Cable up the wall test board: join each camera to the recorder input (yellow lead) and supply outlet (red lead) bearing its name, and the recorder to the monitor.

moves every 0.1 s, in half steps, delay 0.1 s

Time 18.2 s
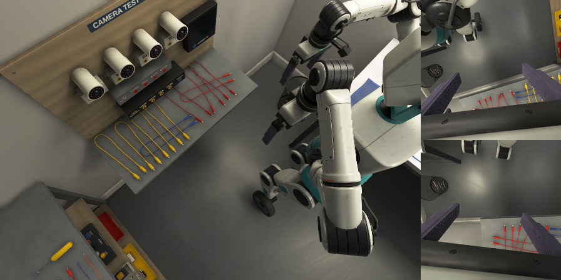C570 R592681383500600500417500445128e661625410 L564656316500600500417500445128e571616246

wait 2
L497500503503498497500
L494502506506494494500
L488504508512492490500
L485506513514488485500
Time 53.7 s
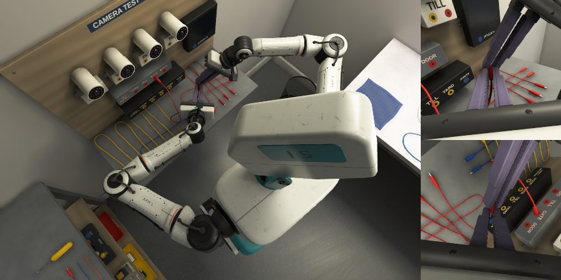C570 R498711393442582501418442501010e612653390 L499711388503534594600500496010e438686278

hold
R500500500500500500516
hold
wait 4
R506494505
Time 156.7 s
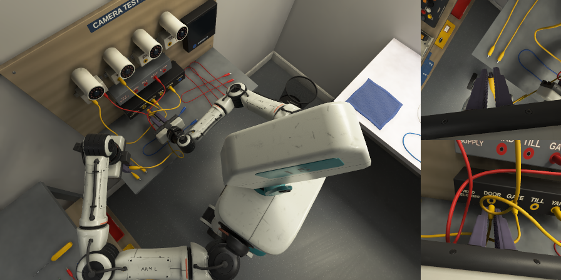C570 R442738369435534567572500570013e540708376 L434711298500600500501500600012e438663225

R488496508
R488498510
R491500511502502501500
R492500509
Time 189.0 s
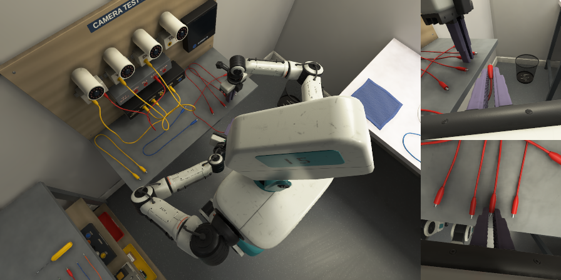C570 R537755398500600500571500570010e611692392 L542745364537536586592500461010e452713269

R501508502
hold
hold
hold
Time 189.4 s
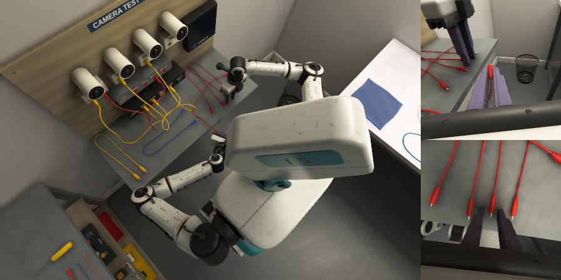C570 R537757399500600499570501571026e612692392 L542745364537536586592500461010e452713269

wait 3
R500478500
R499456504500504500500
R500456519500524500500e495482506
R502472535500546500500e497482505
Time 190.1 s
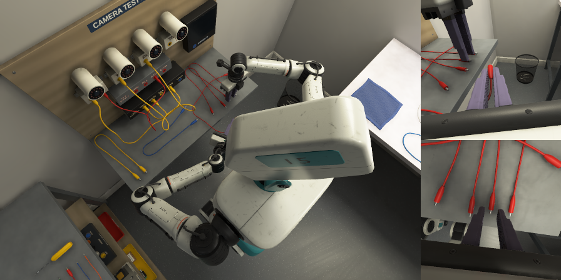C570 R537751399500600499573501569026e612691393 L542745364537536586592500461010e452713269

R503484545500558500500
R504492547500562500500
R504496547499562498500
R502496547499562498500
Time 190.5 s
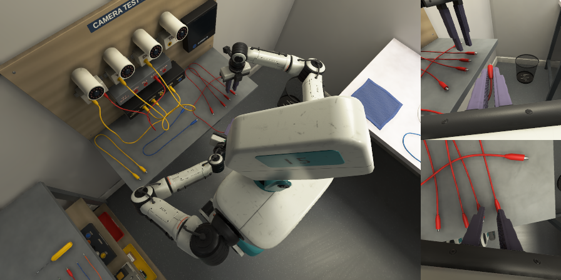C570 R538748409500600499595501531026e611688393 L542745364537536586592500461010e452713269

R502494547502562499500
R504494547502562499500
R504494547502562499500
R502496547500562500500
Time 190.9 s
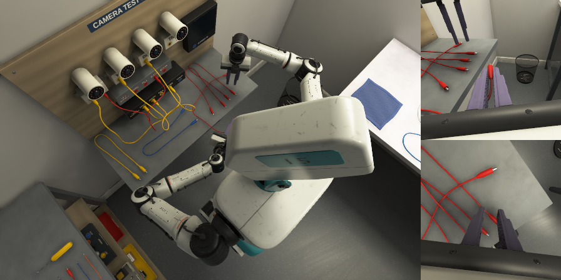C570 R539747419500600499599500485026e609688394 L542745364537536586592500461010e452713269

R502496547500562500500
R504494547502562499500
R504494547502562499500
R502496547502562499500
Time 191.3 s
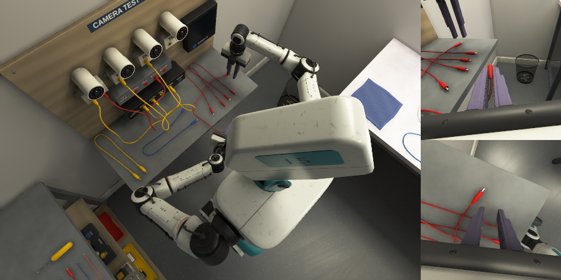C570 R540746430500600499581499441026e605688394 L542745364536536586592500461010e452713269

R502498547502560499500
R503504543500556500500
R503520530500540500500
R501532516502520499500
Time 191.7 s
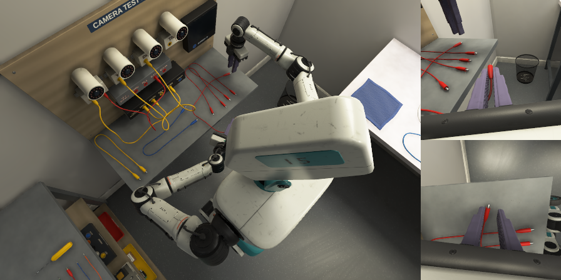C570 R540746439500600499548499413026e600688395 L542745364536536586592500461010e452713269

R500524506502508499500
hold
hold
hold
R499512496
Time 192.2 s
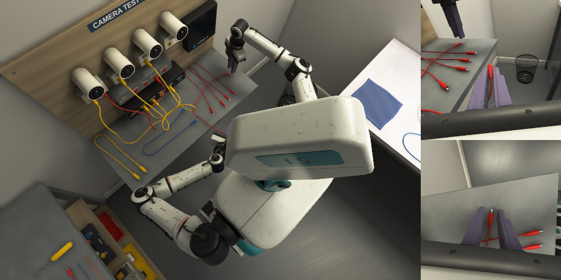C570 R540750441500600499543500410026e599690395 L542745364537536586592500461010e452713269

R498524494
R499526496e502502499
R499522498
R499518498
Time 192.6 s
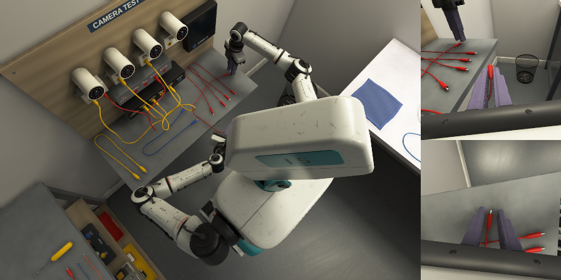C570 R540754440500600499543499410026e599691394 L542745364537536586592500461010e452713269

R499516498 L500500500
R498508501
R500502500500498500474
hold
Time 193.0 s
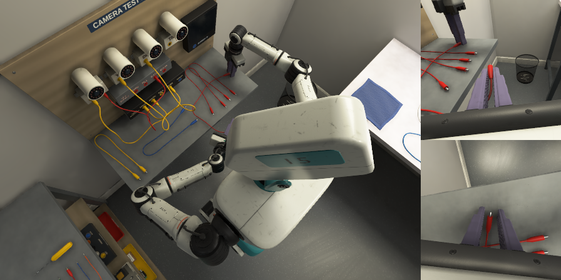C570 R540757440500600499543500410026e599692394 L542745364537536586592500461010e452713269

hold
hold
hold
hold
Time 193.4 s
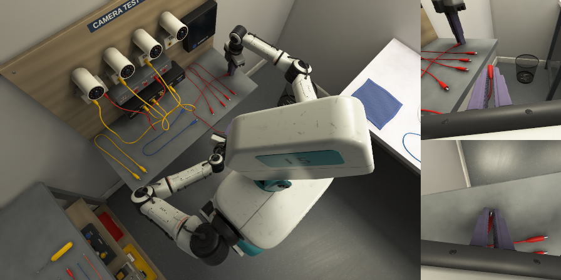C570 R540757439500600499544500410010e600692394 L542745364537536586592500461010e452713269

R502498499 L498498499
R508484493 L487488491500502500500
R518468484500502500500 L473478481500504500500
R536468466 L463472476500506500500
R553476448498502501500 L461470474500508500500
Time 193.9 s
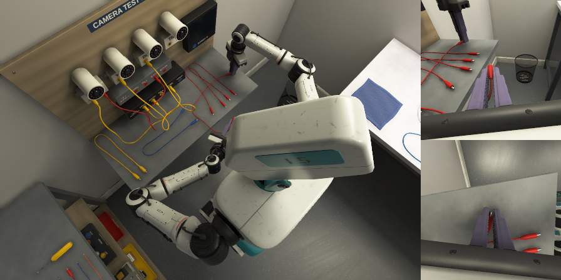C570 R543753437500600500543500410010e603691394 L538742361538536585591500459010e449710267

R563478441498504501500 L461470474500508500500
R565480440 L461470474500508500500
R565484438498504499500 L458470473500508500500
R562490437498506499500 L458470473500508500500
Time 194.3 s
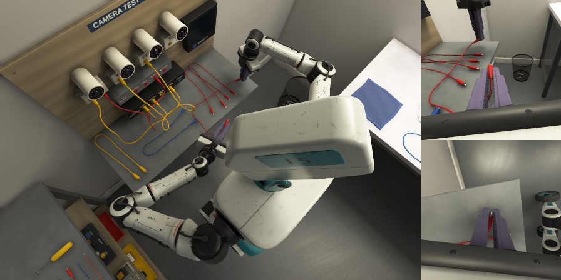C570 R556748424500600500541501409010e621688391 L529735355543536583589500454010e440700258

R562502435498506499500 L458472471500508500500
R560514436498508499500 L456476467
R557522434498512501500 L457482463500504500500
R549518441498512501500 L457484461
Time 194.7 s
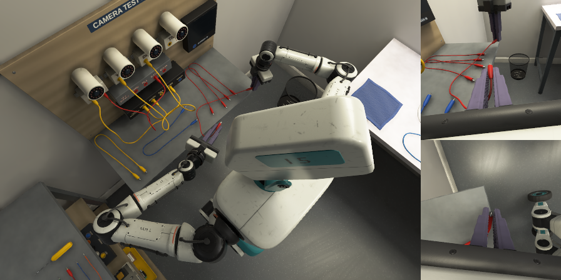C570 R569749410500600500536500407010e637681384 L519730349547536581586500450010e433689247

R515482481498502501500 L451480463500498500500
R479442525500492500500 L443470470498494501500
R450418542503482503500 L430458484498490501500
R437410534511470507500 L422446492500488500500
